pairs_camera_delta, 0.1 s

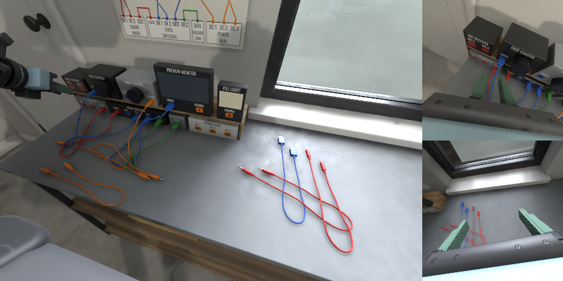R 431 6 227, 10 0 100, 99 11 -10, 110. L -463 -156 528, 3 -2 100, 100 3 -3, 27. Base. Head 17 46. Camera 430, 0 -70 -72

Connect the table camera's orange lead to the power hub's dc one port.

R: position x=+0 y=+0 z=+0 | L: position x=-12 y=+16 z=-22 rotation rx=-0.2 ry=-9.8 rz=-10.4 | base forward=+0 left=+0 turn_left=+0.0
